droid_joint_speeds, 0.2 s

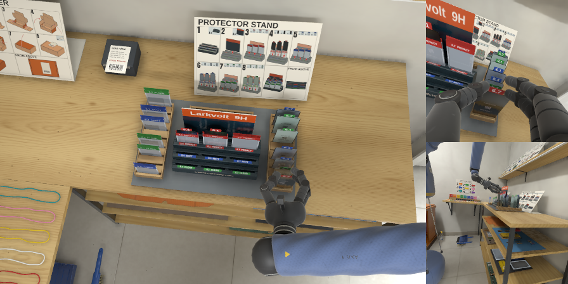R joints 125 34 -140 137 -80 -62 -74, 758 -313 1044, 89 -23 -40, -13 -96 26, 31, tips 0 -27 177, 15 26 178, -15 27 178. Torso joints 643. Base. Camera 447 -66 2200, 36 -3 -93, -10 -100 0

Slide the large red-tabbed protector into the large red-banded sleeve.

[0.00, 0.00, 0.00, 0.00, 0.00, 0.00, 0.00, 0.83, 0.000, 0.006, -0.003, 0.000, 0.000, 0.000, 0.000, -0.008, 0.000, 0.000, 0.000, 0.000, 0.00]
